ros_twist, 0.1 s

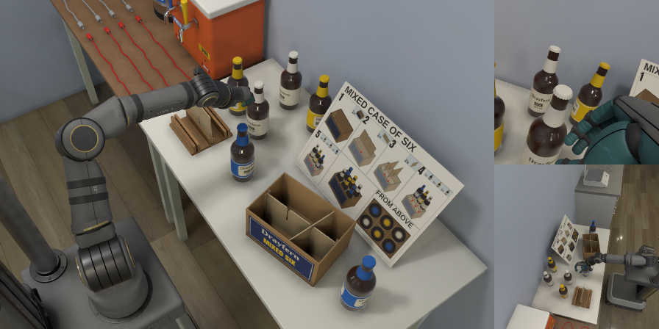R 564 276 210, 14 39 -91, 96 -27 4, 16, tips 13 25 104, 17 54 106, 4 53 106. Base. Camera 52 -552 1204, 33 51 -80, 84 -54 0

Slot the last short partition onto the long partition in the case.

twist: {linear: {x: -0.111, y: 0.187, z: 0.003}, angular: {x: -0.02, y: 0.06, z: 0.45}}
gripper: {position: 0.016}
thumb: {thumb_x: 0.000, thumb_y: 0.000, thumb_z: 0.000}
index: {index_x: 0.000, index_y: 0.000, index_z: 0.000}
middle: {middle_x: 0.000, middle_y: 0.000, middle_z: 0.000}
cmd_vel: {linear: {x: 0.000, y: 0.000}, angular: {z: 0.00}}
